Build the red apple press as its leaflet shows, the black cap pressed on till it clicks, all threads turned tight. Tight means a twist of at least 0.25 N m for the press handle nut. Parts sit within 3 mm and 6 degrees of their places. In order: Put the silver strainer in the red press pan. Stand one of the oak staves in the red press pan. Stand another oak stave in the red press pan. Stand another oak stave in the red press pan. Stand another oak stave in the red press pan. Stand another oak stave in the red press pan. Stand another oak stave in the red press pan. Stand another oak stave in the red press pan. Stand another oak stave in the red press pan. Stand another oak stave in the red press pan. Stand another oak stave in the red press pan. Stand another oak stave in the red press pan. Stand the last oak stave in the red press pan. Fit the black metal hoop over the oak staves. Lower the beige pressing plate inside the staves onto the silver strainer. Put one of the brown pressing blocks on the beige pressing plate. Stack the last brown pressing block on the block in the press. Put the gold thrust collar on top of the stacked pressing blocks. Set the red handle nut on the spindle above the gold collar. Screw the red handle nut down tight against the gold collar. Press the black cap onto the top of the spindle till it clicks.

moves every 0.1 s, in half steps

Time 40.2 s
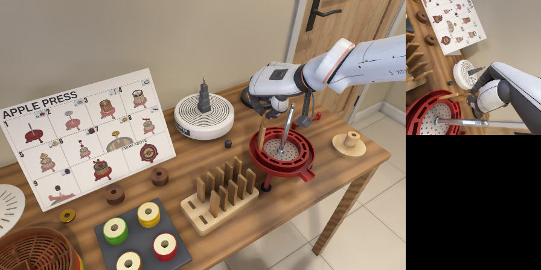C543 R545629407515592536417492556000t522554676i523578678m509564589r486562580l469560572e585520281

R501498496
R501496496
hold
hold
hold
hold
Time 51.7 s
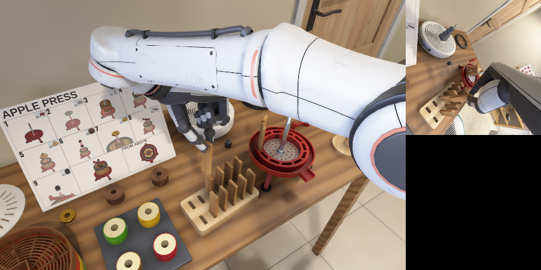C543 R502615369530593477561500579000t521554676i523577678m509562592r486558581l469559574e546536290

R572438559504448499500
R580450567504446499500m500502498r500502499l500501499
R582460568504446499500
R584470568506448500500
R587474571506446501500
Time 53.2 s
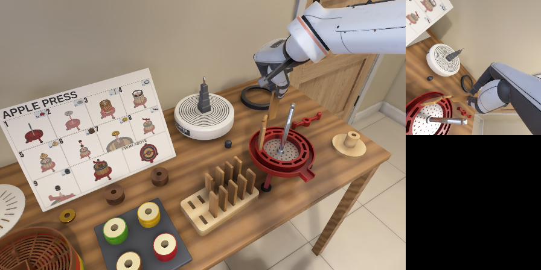C543 R551616414531592522457493590000t521554676i523577678m509564589r486560580l469560572e582520280

R500556498
R500532498
R500514498
R503510497
hold
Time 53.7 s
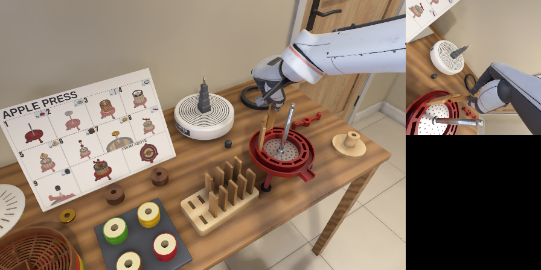C543 R550626414531592522457493590000t521554676i523577678m509564589r486560580l469560572e580521284

R502500499
Rt504516495i503483494r500501499
hold
hold
hold
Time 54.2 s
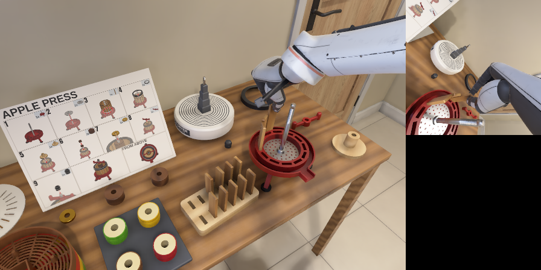C543 R550626414531593522457493590000t521554676i523577679m509564589r486561579l469560572e580521284

R500498498500498500500
R499502498498496500500
R499504498496496499500
R500506498
R500506498498498501500
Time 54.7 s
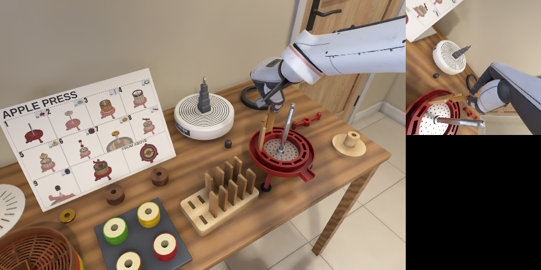C543 R550627414531593521455495589000t521554676i523577679m509564589r486561579l469560572e580522285

R500508498
R500508498
R501510496
R502510499
R502510499
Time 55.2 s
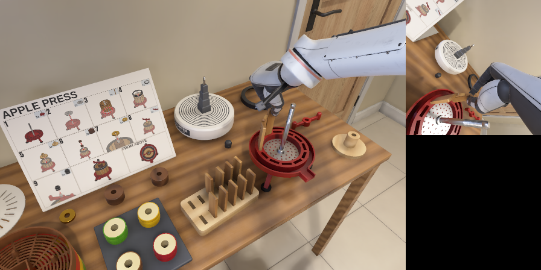C543 R550630414531593520454495589000t521554676i523577679m509564589r486561579l469560572e580522286

R502508499
R501508496
R500508498
R500508498
R502508499
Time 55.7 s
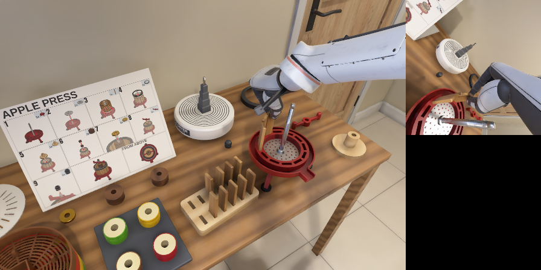C543 R550633414530593520454495589000t521554676i523577679m509564589r486561579l469560572e579523287

hold
R502500499
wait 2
Rt502508498i501491497
Rt501500500i500499500
Rt500499500i500501500
Rt500499500i500502500
Rt500498500i500502500
Ri500503500
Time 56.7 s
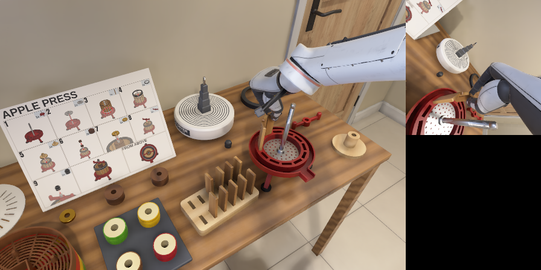C543 R550634414530593520454495589000t521551677i523580679m509564589r486561579l469560572e579523287

Rt500495500i499507500m500497504r500498505l501497503
Rt500496500i499505499m500499505l500498504
Rt500498500m500499510r500496506l501497508
Rm500501507r500498507l501499505
R500486498m500500504r500499506
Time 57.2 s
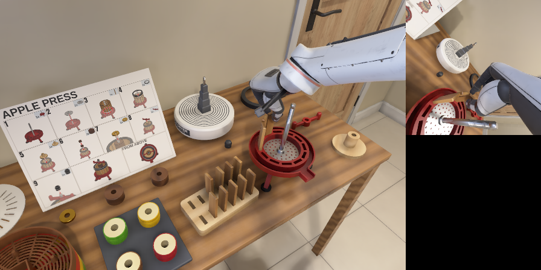C543 R550634414530593520454495589005t521547677i522585678m509562599r486557587l469556580e579523288

R500462498m500500503r500500506l500500502
R497444495500506498500m500500503r500500503l500500502
R492436490500516498500m499500503r500500503l500500502
R475446475498530500500m499500503l501500502
R455460458498542500500l501500502
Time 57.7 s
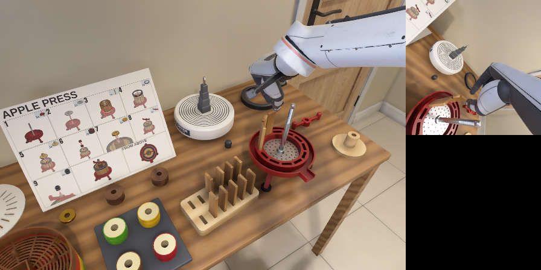C543 R547621411533593516466496594005t521548677i522585678m509562603r486557593l469556583e579521282

R439476446499548498500m500500502
R433488438499552498500l500499501
R430500435499552498500
R431510438497552497500
R433518438497552497500
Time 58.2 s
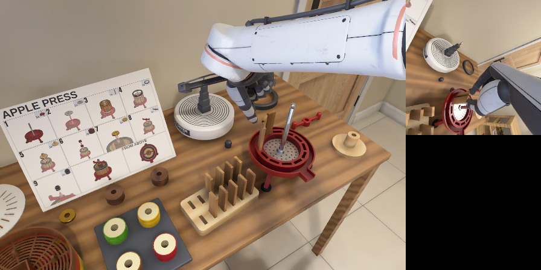C543 R529619394536593498513497599005t521548677i522585678m509562605r486557594l469555584e567524284

R435524439496552499500
R435530437496552499500
R437536437496552499500
R442542442494552499500
R446550445494552500500
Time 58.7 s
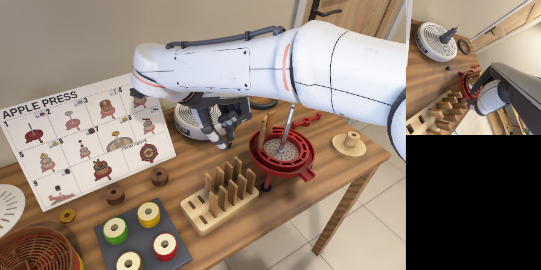C543 R512627376531593480558498581005t521548677i522585678m509562605r486557594l469555584e549536292

R458554454496548501500
R469554466498540501500
R486546482498528501500
R496532493496518499500
R501518496498508500500
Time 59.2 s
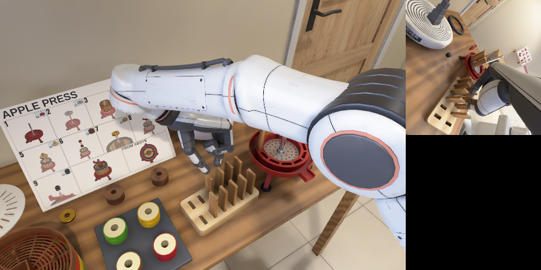C543 R504640369523593470581499558005t521548677i522585678m509562605r486557594l469555584e540548299

R502512499
R502508499
hold
hold
hold
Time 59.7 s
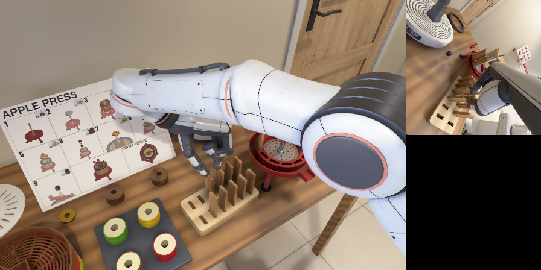C543 R504642369522593469582500558005t521548677i522585678m509562605r486557594l469555584e539549300

hold
hold
R504498499
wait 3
R496508493500500502500
R491518487500498502500
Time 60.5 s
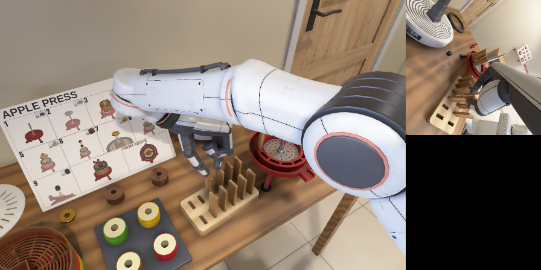C543 R503643368522593469582500558005t521548677i522585678m509562605r486557594l469555584e539548300

R494522490
R498520493
R500520498
R502518499
R502510499
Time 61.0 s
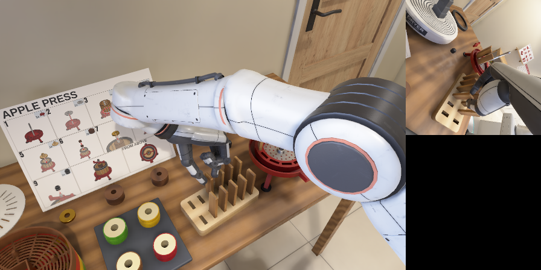C543 R502649367522593469581500558005t521548677i522585678m509562605r486557594l469555584e538550300

hold
hold
hold
Rt500502500
Rt500505500i500496500
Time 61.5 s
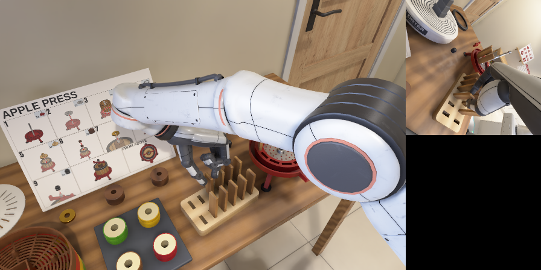C543 R502650367522593469581500558004t521548677i522585678m509562605r486557594l469555584e538550300

hold
Rt500505500i500496500
Rt500504500i500496500
Rt500504500i500496500
Rt500502499i500498499
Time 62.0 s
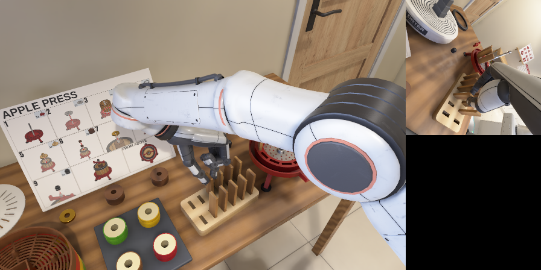C543 R502649367522593469581500558000t521554677i523580679m509562605r486557594l469555584e538550300

Rt501508497i501492497m500499498r500501497l501501498
Rt502515495i503486495m500500495r500500496l501501496
Rt502517494i503484494r500500496
Rm500500495r500500496l501501496
R502484499i502484494m500500496r500500496l501501497
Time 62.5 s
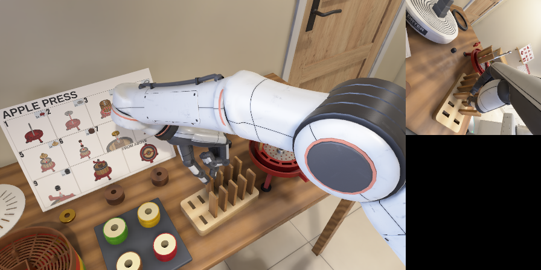C543 R502650367522593469581500558000t522556676i523579678m509562600r486557589l470557580e538550300

R502464499m500500496r500500496l501501497
R502442499m500500496r499501496l500501497
R502426499m500500496r499501496l500501497
R500406498m500500496r500501496l500501497
R502390499m500500496r500501497l500501497
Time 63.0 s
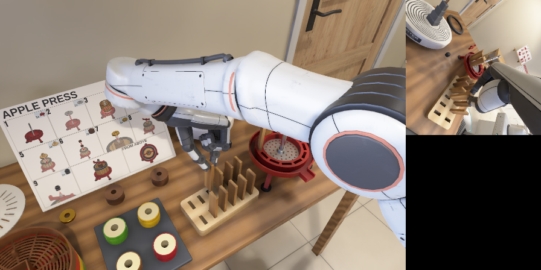C543 R502633367521593470581500558000t521556676i523579678m509563593r486558583l470558575e541545297

R511396505500492500500m500501496r500501497
R525412516500482498500
R549428537500474498500m500501498r499502499
R570440557500466498500
R587450571502462499500
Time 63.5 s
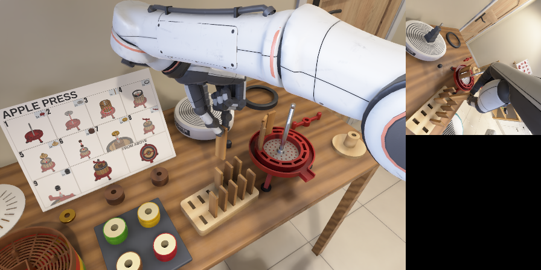C543 R512610376528593475568500573000t521556676i523579678m509564589r486560580l469559573e550536293

R587460571504462499500r500502499
R593466575504462499500
R593474573504462499500
R597480575506460500500
R595484575506462501500
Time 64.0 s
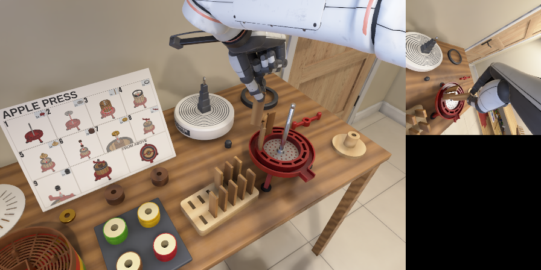C543 R537602397536593488538498593000t521556676i523579678m509564589r486561580l469559573e566527289

R591490574506462501500
R589496572506464501500
R571508553508472502500
R552520538508478502500
R528544519504486501500
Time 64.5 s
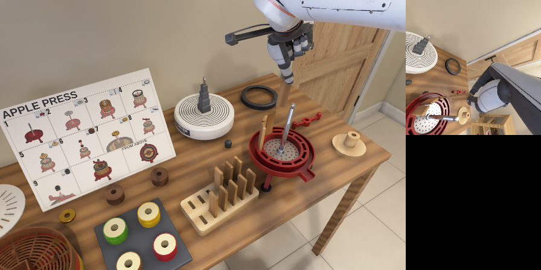C543 R557603415537593501509496599000t521556676i523579678m509564589r486561580l469559573e576524288

R509568506
R500584498
R500582498
R500560498
R500534498
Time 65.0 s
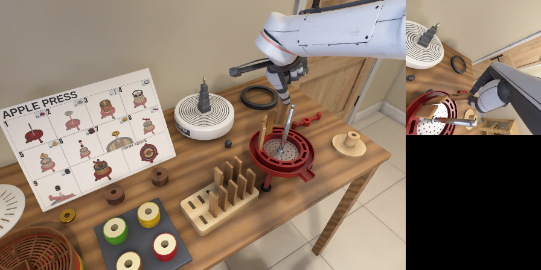C543 R559623416537593502507495600000t521556676i523579678m509564589r486561580l469559573e575526292

R500518498502500500500
R502512499
R502506499
hold
hold
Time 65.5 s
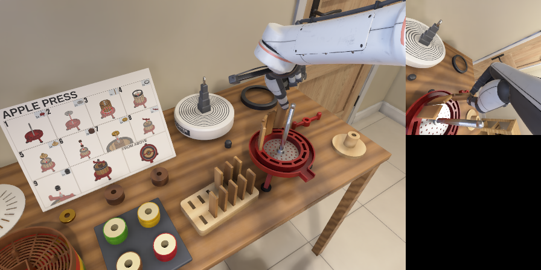C543 R558626416537593502507495600000t521556676i523579678m509564589r486561580l469559573e575526293

R503500497500498500500
R503504495498496500500
R505506495496494501500
R505506497496496501500
R502508499498498501500
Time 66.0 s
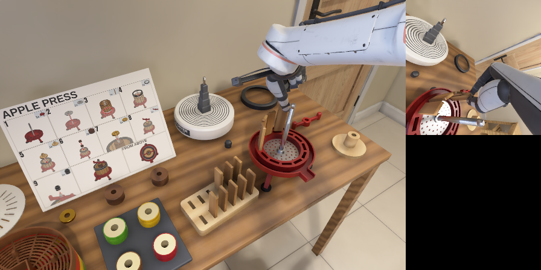C543 R559628416537593501504498600000t521556676i523579678m509564589r486561580l469559573e575526293

R500510498
R502510499
R502508499
R502510499
R502510499
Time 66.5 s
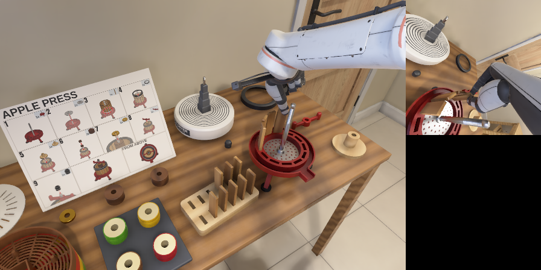C543 R559631416536593501503498600000t521556676i523579678m509564589r486561580l469559573e575527294

R502510499
R500508498
R501508496
R501508496
R502510499
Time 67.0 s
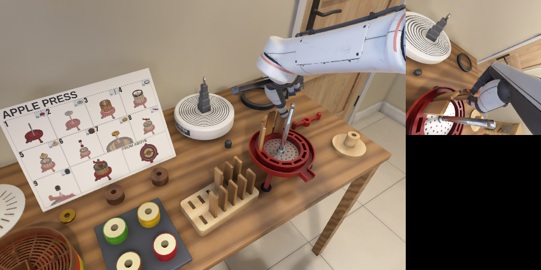C543 R559634416536593501503498600000t521556676i523579678m509564589r486561580l469559573e574527295

hold
R503498497t504515495
hold
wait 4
Rt502509497i502491497
Rt500501500i500499500
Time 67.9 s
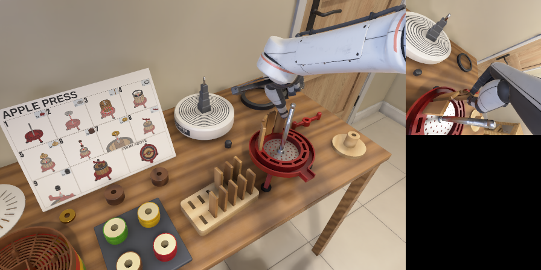C543 R559634416536593501503498600000t521555676i523579678m509564589r486561580l469559573e574527295

Rt500499500i500501500
Rt500499500i499501500
Rt500498500i499502500
Rt500498500i499503500
Rt501497500i500503500
